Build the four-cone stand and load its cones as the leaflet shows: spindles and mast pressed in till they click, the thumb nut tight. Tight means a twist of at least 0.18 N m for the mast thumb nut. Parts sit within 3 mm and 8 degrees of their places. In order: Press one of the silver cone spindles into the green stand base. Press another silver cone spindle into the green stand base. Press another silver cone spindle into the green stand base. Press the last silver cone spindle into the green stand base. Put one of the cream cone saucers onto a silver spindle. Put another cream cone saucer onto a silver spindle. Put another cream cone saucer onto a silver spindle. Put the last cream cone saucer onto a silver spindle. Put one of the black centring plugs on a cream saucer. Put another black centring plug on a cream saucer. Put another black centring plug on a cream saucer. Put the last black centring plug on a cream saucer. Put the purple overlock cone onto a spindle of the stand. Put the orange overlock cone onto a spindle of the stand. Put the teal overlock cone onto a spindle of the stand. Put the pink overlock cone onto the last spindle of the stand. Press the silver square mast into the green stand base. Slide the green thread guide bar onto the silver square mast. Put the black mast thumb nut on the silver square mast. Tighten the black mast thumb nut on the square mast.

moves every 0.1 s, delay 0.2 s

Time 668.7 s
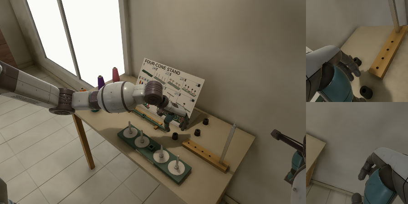C538 R613634334500600500580500560020t524530633i525587635m509554593e528564224 L529678423499600498404498473053t521478653i534405654m509404654e392641430

Lt500499500i500501500
Lt500498500i500501500m500501500
Lt500495499i500503500m500503500
Lt500499500i500499500m500499500
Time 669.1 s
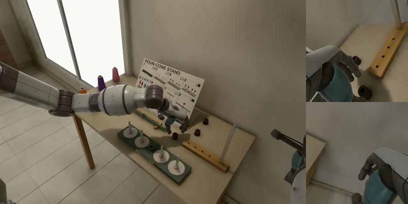C538 R613634334500600500580500561020t524530633i525587635m509554593e528564224 L530681423500600500404500472048t521475653i534407654m509407654e392642429

L500503500t500496500i500502500m500502500
L500508500t500499500i500502500m500502500
L500513500t500498500i500504500m500504500
L500516500t500496500i500501500m500501500
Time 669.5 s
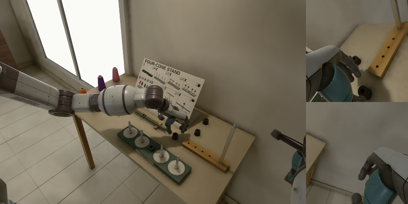C538 R613634334500600500580500561020t524530633i525587635m509554593e528564224 L530681423500600500404500472045t521473653i534408654m509408654e392643429

L500516500500500501500t501490498i500504499m500504499
L500514500t500501500i500499500m500499500e500501499
L500509500t500498500i500503500m500503500e499500501
Lt499505501i500500501m500500501
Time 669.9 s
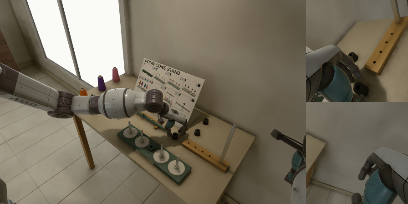C538 R613634334500600500580500561020t524530633i525587635m509554593e528564224 L530688423499600500404499472035t522468653i534412654m509412654e391644427

L500501501
hold
Lt500502500
Lt500497500i500504500m500504500
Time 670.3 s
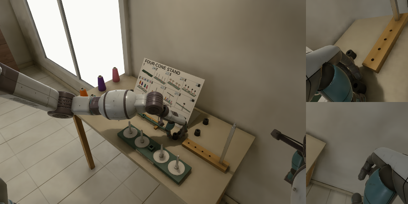C538 R613634334500600500580500561020t524530633i525587635m509554593e528564224 L530690423499600500404499472037t521470653i534413655m509413655e391644428

L501500500t500495500i500506500m500505500
Li500506500m500505500
Lt500496500i500506500m500505500
Lt500497500i500506500m500505500
Lt500500501i500503500m500505500
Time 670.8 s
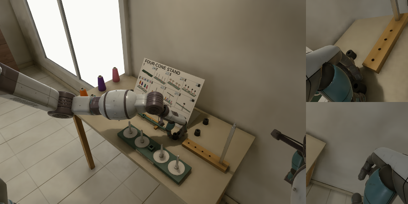C538 R613634334500600500580500561020t524530633i525587635m509554593e528564224 L530690423499600500404499472028t521467653i534418655m509417655e392644428

Lt500501500i500501499m500505500
Lm500505500
Lt500495499i500504499m500501499
Lt501489498i499506499m500502498
